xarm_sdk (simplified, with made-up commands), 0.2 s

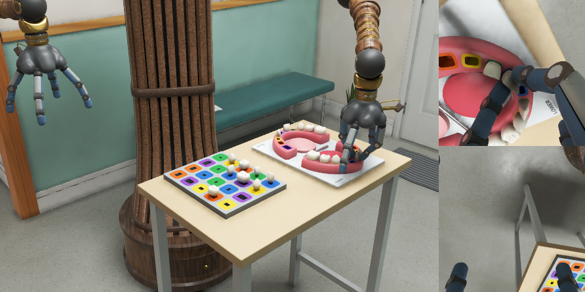R 557 -377 231, 0 0 -100, 0 100 0, 195, tips 0 -110 179, 109 0 179, 0 109 179, -109 0 179. L 687 531 61, 0 0 -100, 71 71 0, 9, tips 0 13 179, 116 0 177, 0 -15 179, -115 0 177. Base. Camera 1860 -44 689, -89 11 -43, 13 99 -2
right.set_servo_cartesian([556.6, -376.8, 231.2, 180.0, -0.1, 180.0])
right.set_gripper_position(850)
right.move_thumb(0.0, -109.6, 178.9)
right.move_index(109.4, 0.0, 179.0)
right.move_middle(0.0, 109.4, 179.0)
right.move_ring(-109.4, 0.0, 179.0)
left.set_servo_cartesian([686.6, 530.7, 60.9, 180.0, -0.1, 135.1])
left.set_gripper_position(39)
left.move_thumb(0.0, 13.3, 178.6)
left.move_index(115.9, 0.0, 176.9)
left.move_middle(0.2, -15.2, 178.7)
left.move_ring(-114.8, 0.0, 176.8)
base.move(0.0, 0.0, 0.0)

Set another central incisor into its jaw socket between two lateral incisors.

right.set_servo_cartesian([556.7, -376.6, 231.5, 180.0, -0.1, 180.0])
left.set_servo_cartesian([686.4, 529.4, 68.7, 180.0, -0.1, 135.0])
left.set_gripper_position(45)
left.move_thumb(0.0, 14.1, 178.4)
left.move_index(116.0, 0.0, 176.9)
left.move_middle(0.0, -15.7, 178.4)
left.move_ring(-114.9, 0.0, 176.7)
base.move(0.1, 0.0, 0.0)
